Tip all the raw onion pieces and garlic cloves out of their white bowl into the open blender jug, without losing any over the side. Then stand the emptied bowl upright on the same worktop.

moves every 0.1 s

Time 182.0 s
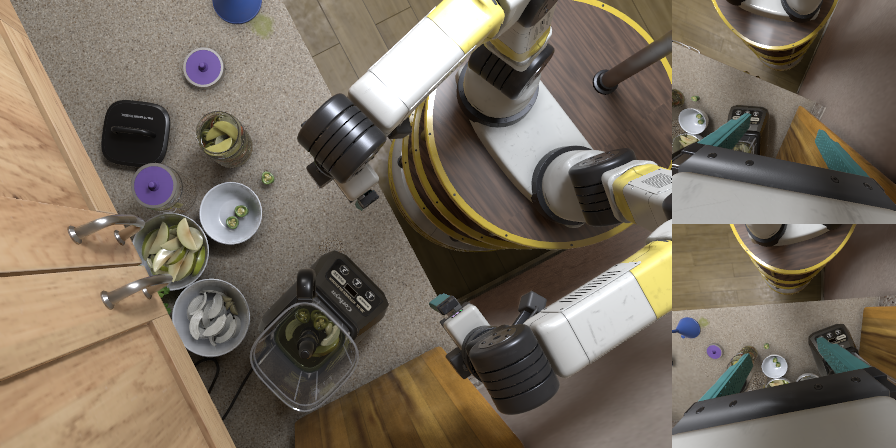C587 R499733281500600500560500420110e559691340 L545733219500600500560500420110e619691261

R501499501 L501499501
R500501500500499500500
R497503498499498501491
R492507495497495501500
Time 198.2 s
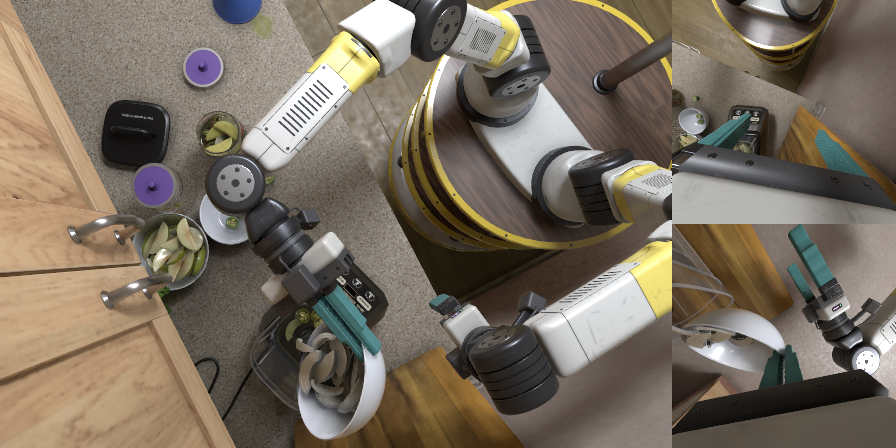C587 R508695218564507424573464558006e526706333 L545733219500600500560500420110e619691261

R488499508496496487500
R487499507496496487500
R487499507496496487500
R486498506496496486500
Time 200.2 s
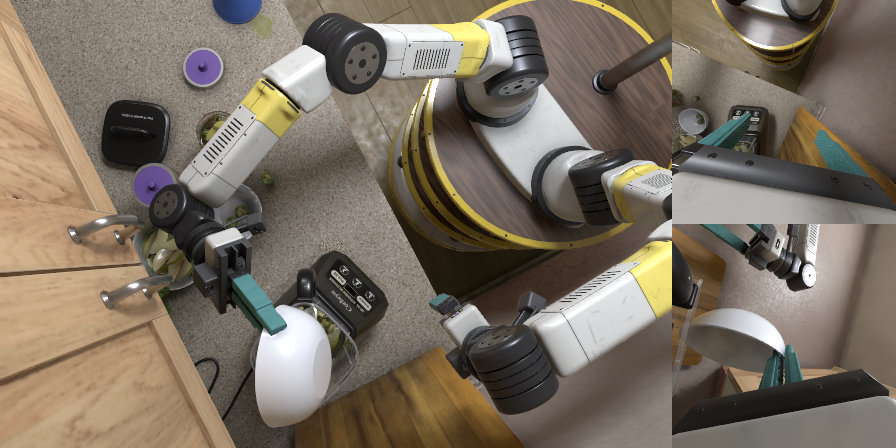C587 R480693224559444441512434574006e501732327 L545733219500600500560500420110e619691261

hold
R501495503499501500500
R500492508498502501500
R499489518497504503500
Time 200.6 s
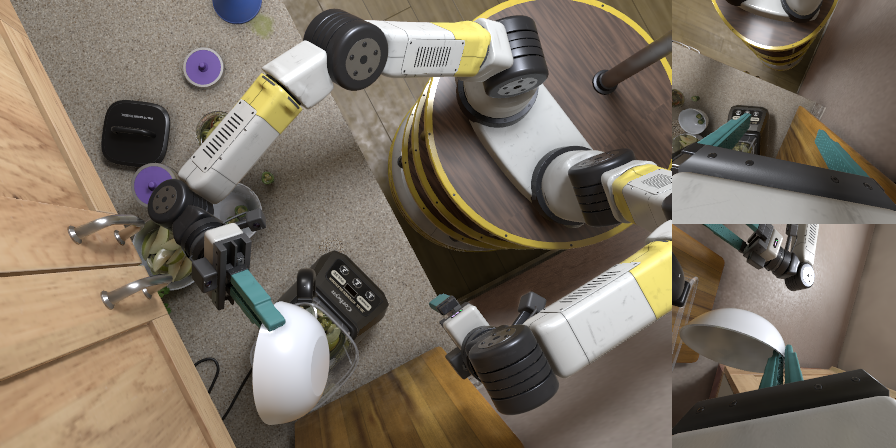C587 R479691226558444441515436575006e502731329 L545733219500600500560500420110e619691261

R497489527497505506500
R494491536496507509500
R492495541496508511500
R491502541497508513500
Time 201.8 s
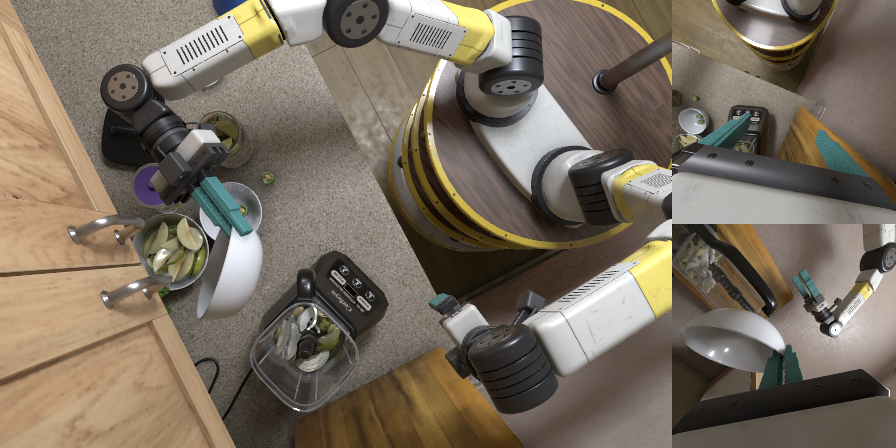C587 R465716254562488423569461561006e502729345 L545733219500600500560500420110e619691261

R493542483507505514500
R493542479507505515500
R493542477507505514500
R494542477506505514500
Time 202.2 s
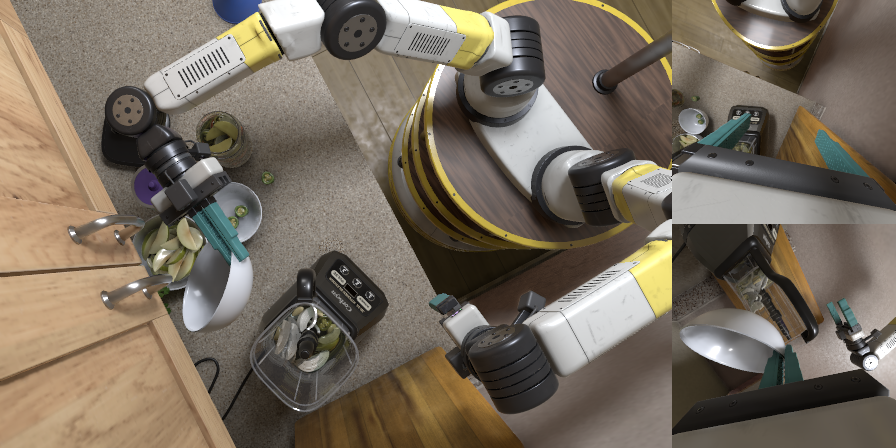C587 R461735245556510418580471552006e502730341 L545733219500600500560500420110e619691261

R494542477506504514500
R495542477506504515500e501499484
R495542478506504515500
R495541480506503516500
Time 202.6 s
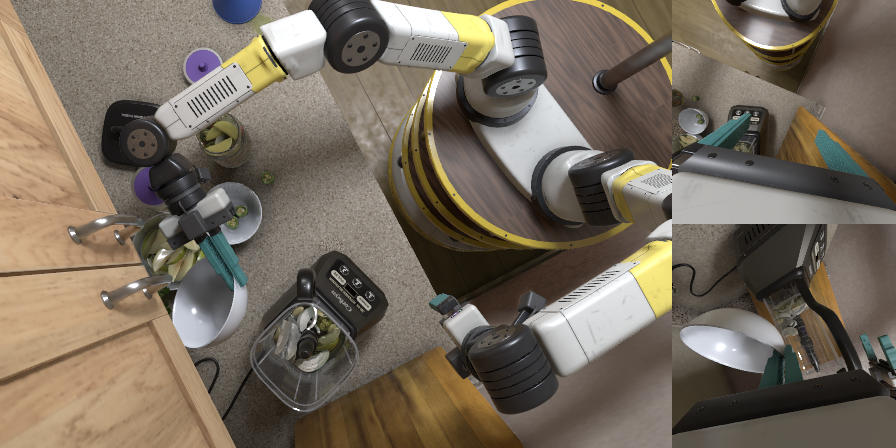C587 R458755234547529417588486545006e502729336 L545733219500600500560500420110e619691261

R495542482506503516500
R495543483506502515500
R496544486506501516500
R496545487507501516500
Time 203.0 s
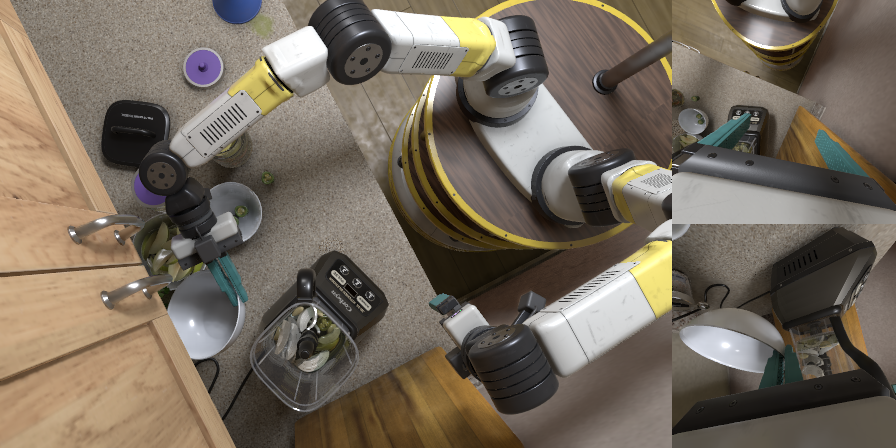C587 R456775227536547419590504543006e503729331 L545733219500600500560500420110e619691261

R496544489507501515500
R497545491507500515500
R497546493508499515500
R497547494508499514500
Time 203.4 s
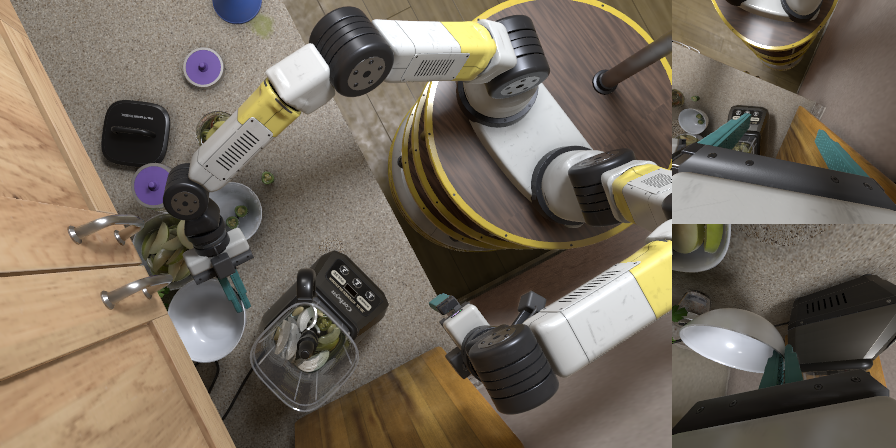C587 R453796223525562426588519545006e504729327 L545733219500600500560500420110e619691261

R497547495507499514500
R498545497507499512500
R499541498506499510500
R500532498504499507500
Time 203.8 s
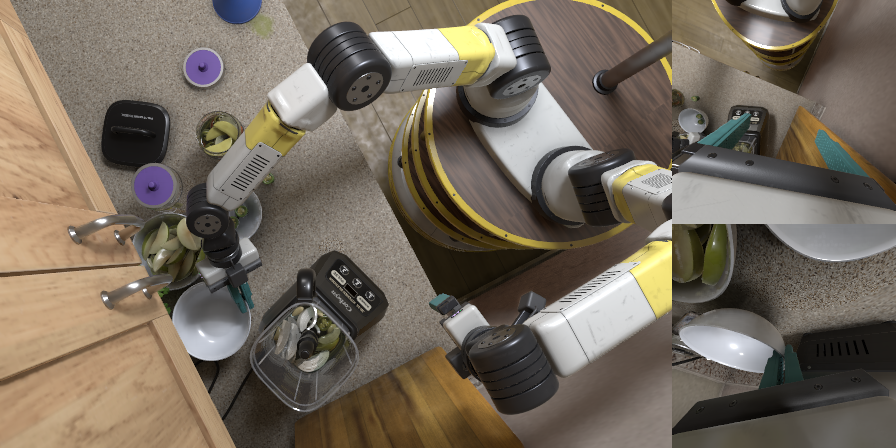C587 R452816221515572432583528548006e503731322 L545733219500600500560500420110e619691261

R500522500502500504500
R500513501501500502500
R500507501
R501502501500500501500
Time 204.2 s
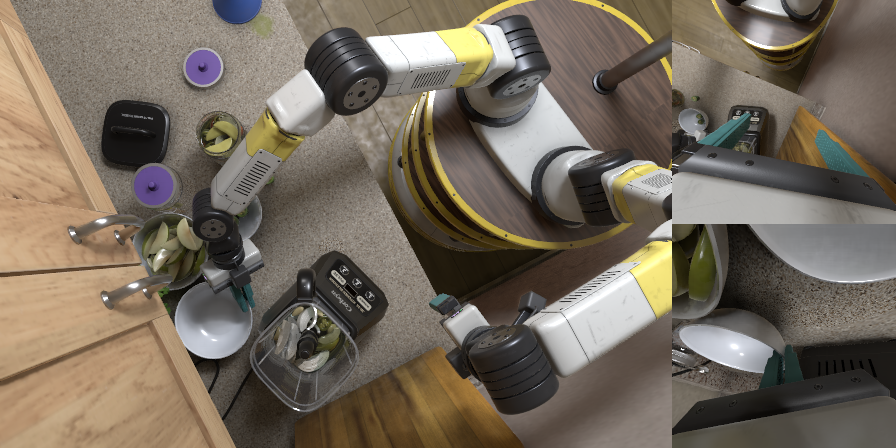C587 R452822221513574434582530549006e502733320 L545733219500600500560500420110e619691261

hold
hold
hold
R501500500500500500534
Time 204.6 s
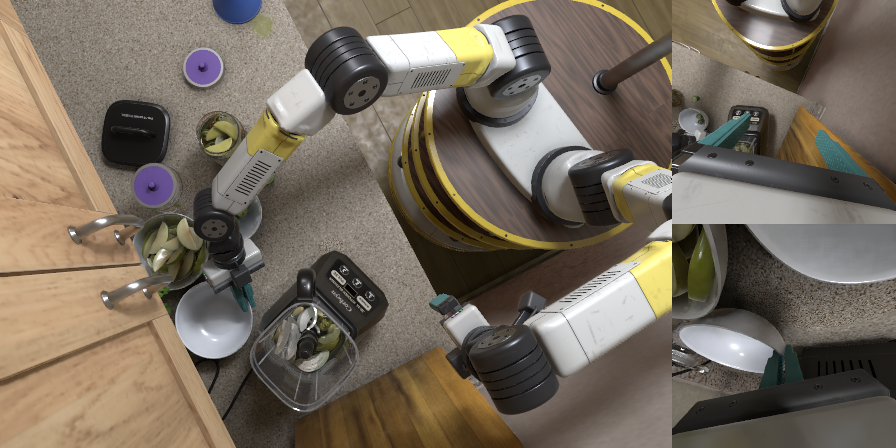C587 R452822221513574434582530549006e502733321 L545733219500600500560500420110e619691261

hold
hold
hold
hold
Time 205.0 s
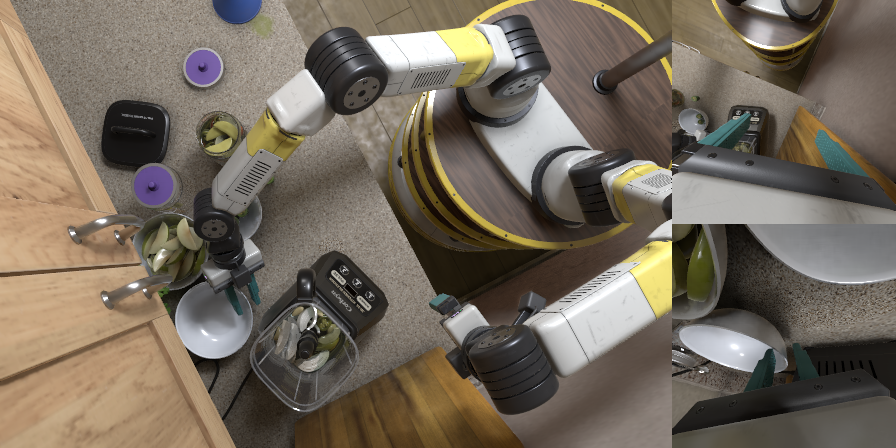C587 R452822221513574434582530549040e502733321 L545733219500600500560500420110e619691261

hold
hold
hold
R501496501
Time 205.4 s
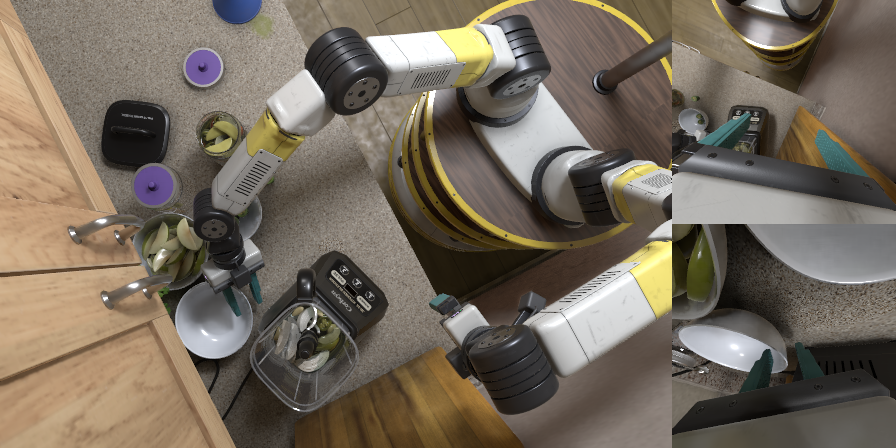C587 R452822221513574434582530549040e502733321 L545733219500600500560500420110e619691261

R502492503
R503484505
R504474507e510486501
R505467512500500500540
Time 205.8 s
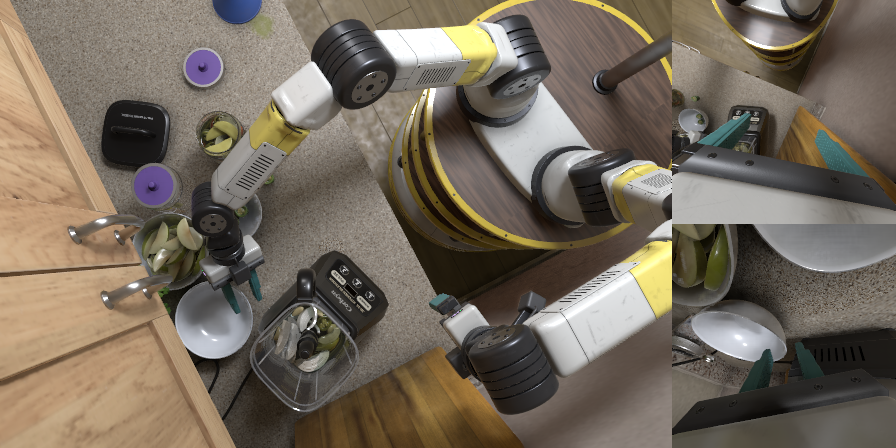C587 R453813224513574434582530549040e505729322 L545733219500600500560500420110e619691261

R507461518500500500540
R508464523500500500540
R510472524500499500540
R508481521500499500540
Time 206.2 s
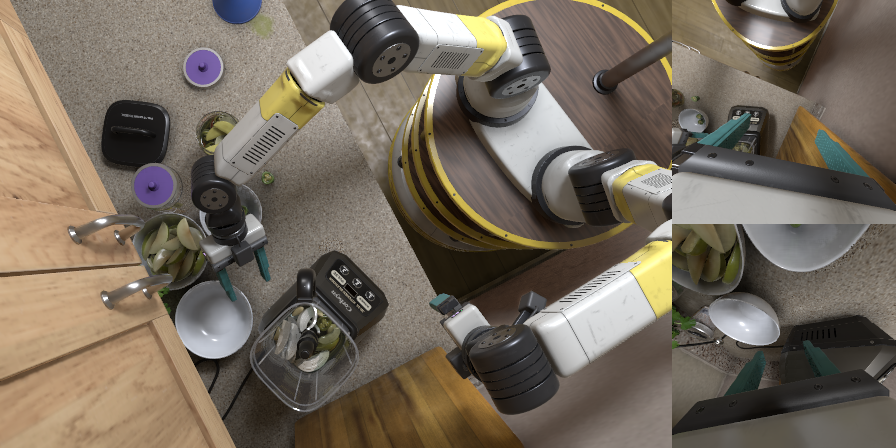C587 R456801232512574434582530549066e512719329 L545733219500600500560500420110e619691261

R506488515500500500540
R504495509500500500530
R503498503
hold
